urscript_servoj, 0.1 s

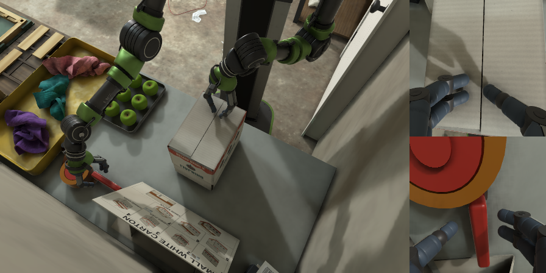R joints 24 34 43 -157 40 -17, 678 -428 52, 6 20 -98, -96 27 0, 50, tips 0 -34 146, 12 33 146, -12 33 146. L joints -39 -4 128 22 -91 108, 408 -40 249, 45 1 -89, -27 -95 -15, 17, tips 0 15 144, 12 -19 146, -12 -18 145. Torso joints 754. Base. Camera 890 47 1062, -42 -12 -90, -25 97 -1
servoj([0.4232, 0.5925, 0.7490, -2.7344, 0.6948, -0.2991]) # right
rq_move(154) # right
set_thumb([0.000, -0.034, 0.146]) # right
set_index([0.012, 0.033, 0.146]) # right
set_middle([-0.012, 0.033, 0.146]) # right
servoj([-0.6730, -0.0770, 2.2411, 0.3757, -1.5859, 1.8899]) # left
rq_move(221) # left
set_thumb([0.000, 0.015, 0.144]) # left
set_index([0.012, -0.019, 0.146]) # left
set_middle([-0.012, -0.018, 0.145]) # left
set_torso([0.754])
set_base([0.000, 0.000, 0.0000])

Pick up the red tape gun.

servoj([0.4250, 0.6298, 0.6207, -2.6764, 0.6167, -0.3751]) # right
rq_move(159) # right
set_thumb([0.000, -0.032, 0.146]) # right
set_index([0.012, 0.031, 0.146]) # right
set_middle([-0.012, 0.030, 0.146]) # right
servoj([-0.6689, -0.0805, 2.2319, 0.3807, -1.5773, 1.8851]) # left
rq_move(212) # left
set_thumb([0.000, 0.020, 0.145]) # left
set_middle([-0.012, -0.019, 0.146]) # left
